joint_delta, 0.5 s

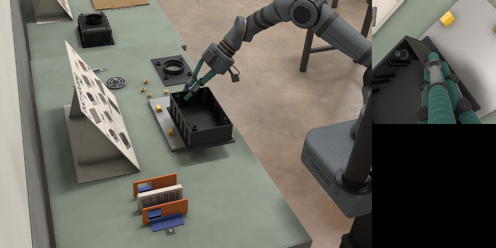R joints 35 -70 58 72 46 45 -109, 572 370 103, 1 65 -76, 100 -2 0, 9. Torso joints 828. Base. Camera -662 828 998, 74 -28 -61, -33 -94 2

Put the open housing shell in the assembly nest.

R501500497503499505501491 B595498500
